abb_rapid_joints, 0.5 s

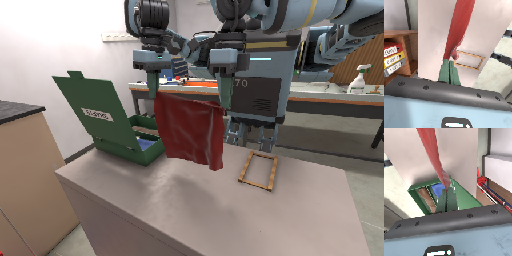R joints 146 33 -109 92 108 -90 -35, 538 -195 285, 8 -10 -99, 100 0 8, 2. L joints 137 14 -97 81 107 -90 -24, 536 35 281, 9 0 -100, -100 1 -9, 2. Torso joints 418. Base. Camera 943 169 420, -78 -45 -44, -48 88 -5
T_ROB_R: MoveAbsJ [145.9,32.7,-109.3,92.0,107.9,-89.7,-35.1], vmax, fine, tool0;
T_ROB_R: g_MoveTo 1.9;
T_ROB_L: MoveAbsJ [137.3,14.0,-97.3,81.3,106.6,-89.5,-24.3], vmax, fine, tool0;
T_ROB_L: g_MoveTo 1.7;
Set_torso [417.9];
Set_base [0.0,0.0,0.0];

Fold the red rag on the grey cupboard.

T_ROB_R: MoveAbsJ [145.8,32.8,-109.3,91.9,107.8,-89.6,-35.2], vmax, fine, tool0;
T_ROB_R: g_MoveTo 0.3;
T_ROB_L: MoveAbsJ [137.2,14.1,-97.4,81.2,106.5,-89.5,-24.5], vmax, fine, tool0;
T_ROB_L: g_MoveTo 0.0;
Set_base [0.0,-0.1,0.0];
